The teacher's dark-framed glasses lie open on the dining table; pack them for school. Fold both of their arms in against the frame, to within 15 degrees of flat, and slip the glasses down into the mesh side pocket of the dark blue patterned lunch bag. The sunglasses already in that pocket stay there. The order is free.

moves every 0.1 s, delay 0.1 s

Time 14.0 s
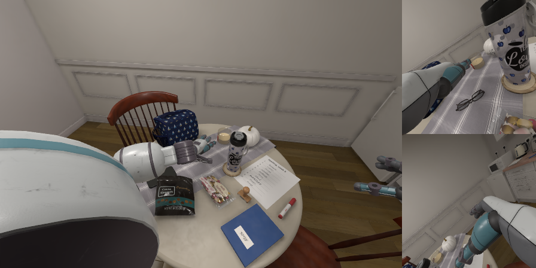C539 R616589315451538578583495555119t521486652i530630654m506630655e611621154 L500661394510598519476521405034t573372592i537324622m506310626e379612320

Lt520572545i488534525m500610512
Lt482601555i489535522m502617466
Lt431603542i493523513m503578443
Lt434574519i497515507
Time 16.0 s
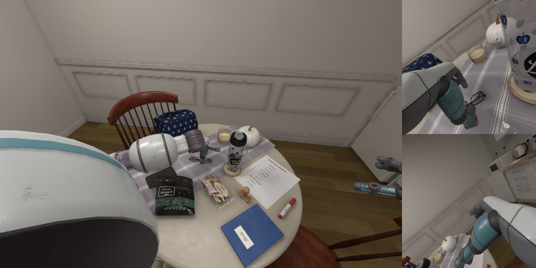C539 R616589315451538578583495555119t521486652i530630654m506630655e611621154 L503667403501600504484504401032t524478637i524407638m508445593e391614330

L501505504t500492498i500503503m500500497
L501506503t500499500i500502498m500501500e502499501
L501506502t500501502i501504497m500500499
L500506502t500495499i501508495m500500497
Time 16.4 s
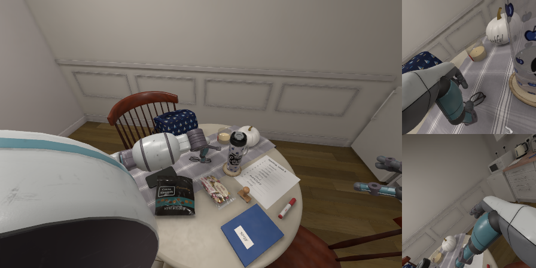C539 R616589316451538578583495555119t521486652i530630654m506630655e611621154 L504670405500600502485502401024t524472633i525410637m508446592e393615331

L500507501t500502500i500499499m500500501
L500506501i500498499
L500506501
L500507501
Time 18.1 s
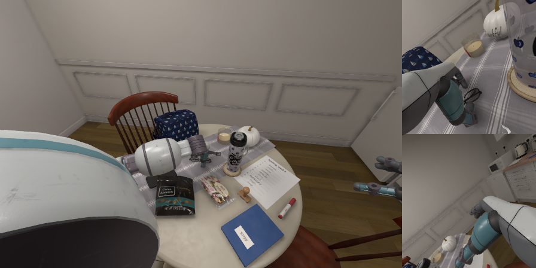C539 R616590316451538578583495555119t521486652i530630654m506630655e611621154 L504679405500600502485502401026t524474633i525410635m508446593e394619329

L500506501
L500506500
L500506500
L500500500
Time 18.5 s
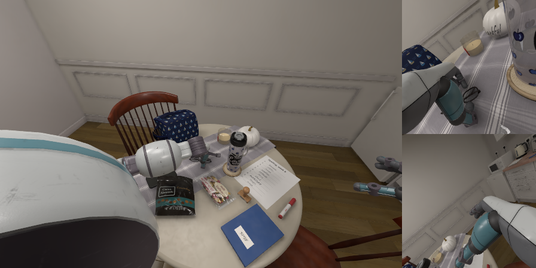C539 R616589316451538578583495555119t521486652i530630654m506630655e611621154 L504680406500600502485502401026t524474633i525410635m508446593e395619329

hold
hold
hold
hold
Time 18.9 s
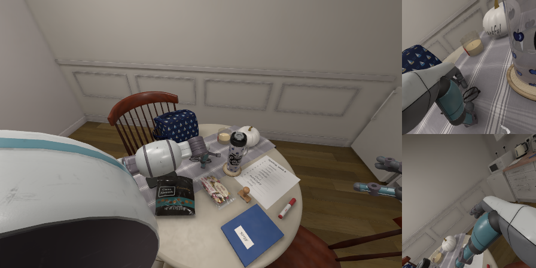C539 R616590316451538578583495555119t521486652i530630654m506630655e611621154 L504680405500600502485502401026t524475633i525410635m508446593e395619328

hold
Lt500499500i500501500
L500501500t500495500i500504500
hold
Lt500495500i501504500
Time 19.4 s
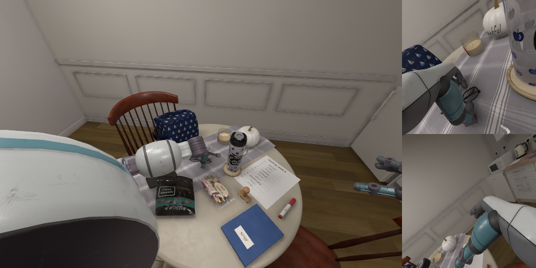C539 R616589316451538578583495555119t521486652i530630654m506630655e611621154 L504680405500600502485502401023t524473633i525412635m508446593e395619328

L500502500i500504500
Li501504500
Lt500498500i500504500
Lt500497500i500504500
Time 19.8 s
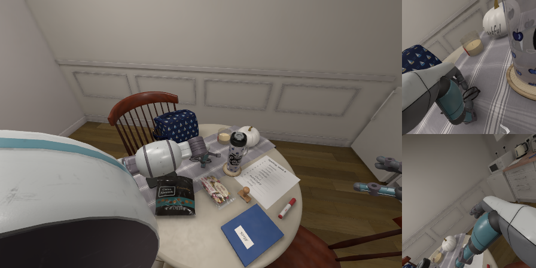C539 R616589316451538578583495555119t521486652i530630654m506630655e611621154 L504680405500600502485502401017t524469633i526417635m508446593e395619328

Lt500496500i500504500
Lt500496500i500504500
L500501501t500496500i500504500
Lt500496500i500504500
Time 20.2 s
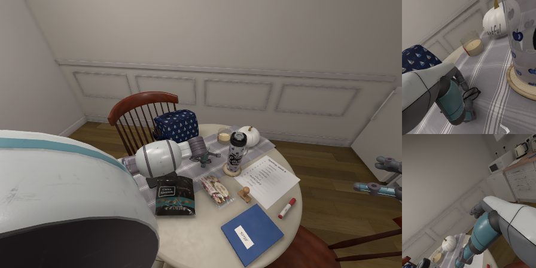C539 R616590316451538578583495555119t521486652i530630654m506630655e611621154 L504680405500600502485502401013t524467633i526420635m508446593e395619329

Lt500499499i500502499m500500499
Lt501497499i501503499m500500496
hold
Lm500500496
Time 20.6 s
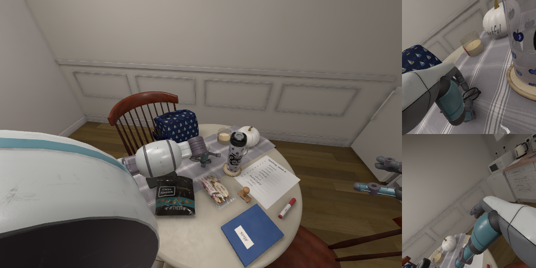C539 R616590316451538578583495555119t521486652i530630654m506630655e611621154 L504680405500600502485502401013t524467633i526420635m508446591e395619329

Lm500500496
hold
Lt500497499m500500496
hold
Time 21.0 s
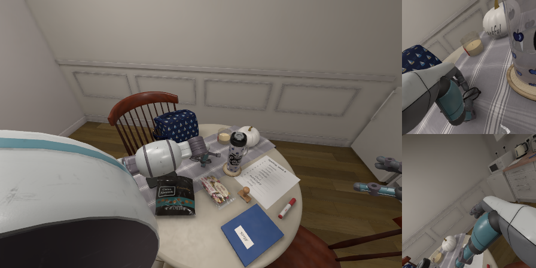C539 R616589316451538578583495555119t521486652i530630654m506630655e611621154 L504680405500600502485502401013t524466634i526420635m508446586e395619329

L500499500
L500496500
L499491500
L498484500
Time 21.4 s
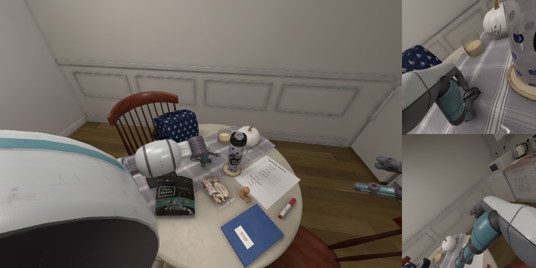C539 R616590316451538578583495555119t521486652i530630654m506630655e611621154 L503679405500600502485502401013t524466634i527420635m508446584e394619328

L496478501
L492474501
L488471502
L483471503500500499500
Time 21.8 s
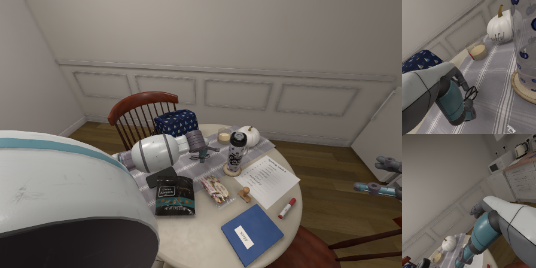C539 R616589316451538578583495555119t521486652i530630654m506630655e611621154 L501670406501600502485502401013t524466634i527420635m508446584e392616330

L480473503499500495500e476479497
L478479503498500490500
L477483503497501485500
L477488503496501481500
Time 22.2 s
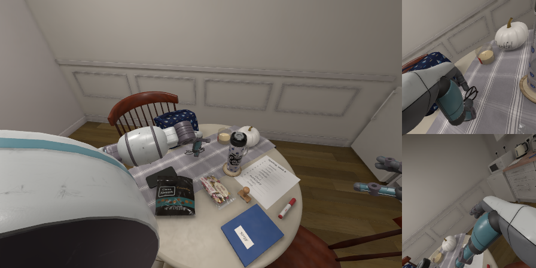C539 R616590316451538578583495555119t521486652i530630654m506630655e611621154 L492659407513599500485502401013t524466634i527420635m508446584e380608325

L478489503497500479500
L479490503497499479500
L480489503497500480500
L482487504497500480500
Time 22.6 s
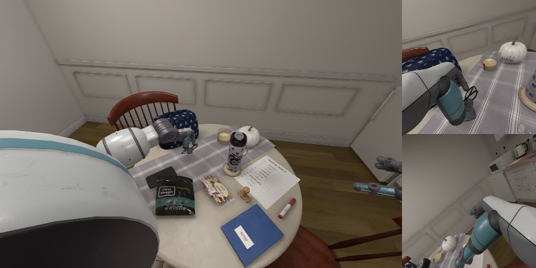C539 R616589316451538578583495555119t521486652i530630654m506630655e611621154 L485654408540591496485502401013t524466634i527420635m508446584e371610310

L483485503497500480500
L485482502497500479500
L488483502497500483500e489497484
L493491501498500490500e494497492
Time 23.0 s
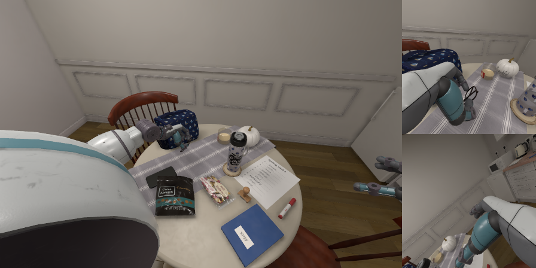C539 R616589316451538578583495555119t521486652i530630654m506630655e611621154 L480647409563577492486502401013t524466634i527420635m508446584e366610301

Le498498498
hold
L501501500
hold
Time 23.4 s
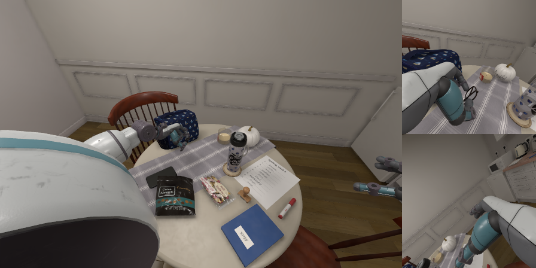C539 R616590316451538578583495555119t521486652i530630654m506630655e611621154 L479646409565575492486501401013t524466634i527420635m508446584e365610301

hold
L488492502501492500500
L475484504503484499500
L467480504504480499500
L468480503504480499500
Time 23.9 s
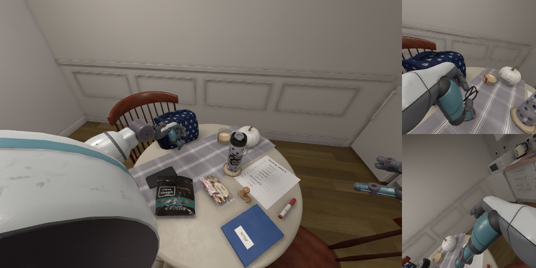C539 R616590315451538578583495555119t521486652i530630654m506630655e611621154 L475643410566575500496503400013t524466634i527420635m508446584e365614295

L469480505504480499500
L470481506503480499500
L471483506503480499500
L473484506504480499500
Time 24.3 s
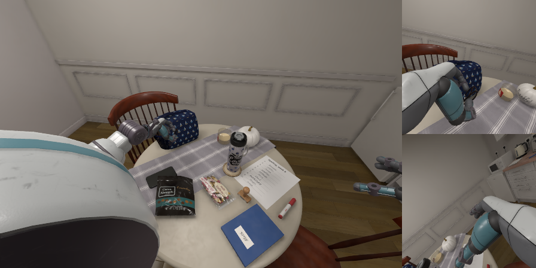C539 R616590316451538578583495555119t521486652i530630654m506630655e611621154 L462635413565573521523508403013t524466634i527420635m508446584e371625283

L473486509504480499500
L473487512504479499500
L475490515504479499500
L477492517504480499500
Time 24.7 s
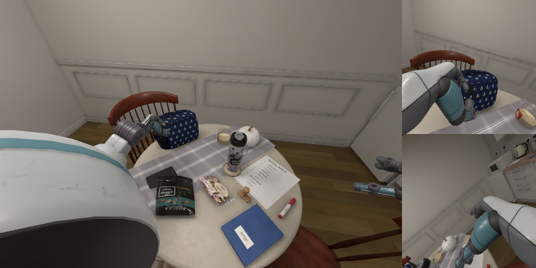C539 R616590316451538578583495555119t521486652i530630654m506630655e611621154 L451629417557571542549512414013t524466634i527420635m508446584e382636277

L478494519503480499500e535522509
L480496518503481499500e534519511
L488497512502487500500e524513508
Le512506504
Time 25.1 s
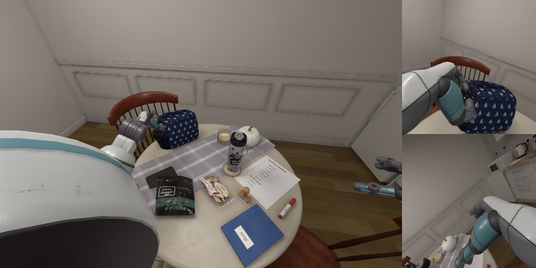C539 R616590316451538578583495555119t521486652i530630654m506630655e611621154 L441626425545567559570514430013t524466634i527420635m508446584e395645279

L499499501
hold
hold
hold
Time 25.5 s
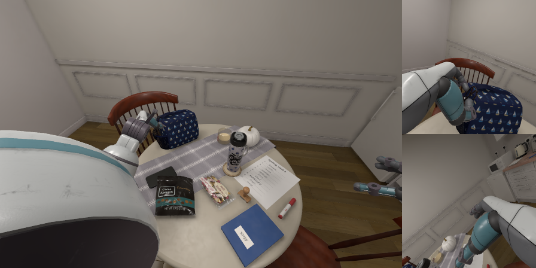C539 R616589316451538578583495555119t521486652i530630654m506630655e611621154 L440626426542567561574515434013t524466634i527420635m508446584e398647280

L499501503506501495500
L498502506512502490500
L496504507515503487500
L497504507515504486500e510508477
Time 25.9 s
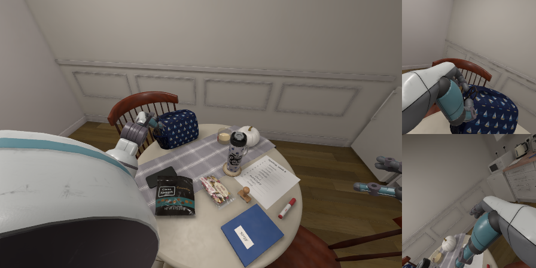C539 R616589316451538578583495555119t521486652i530630654m506630655e611621154 L439625429550554568573515434013t524466634i527420635m508446584e402650274

L497505506515504486500
L497507506514504487500
L499513508510502491500
L501518510505501495500
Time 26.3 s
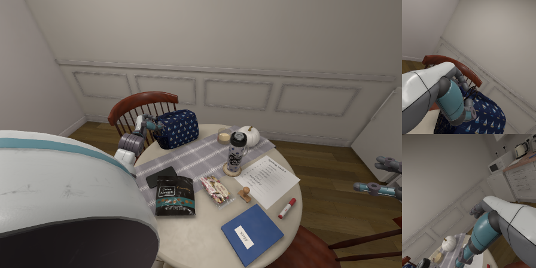C539 R616590316451538578583495555119t521486652i530630654m506630655e611621154 L439628432561532573572515433013t524466634i527420635m508446584e406652268

L503523510
L501524508
L500524506
L499522504
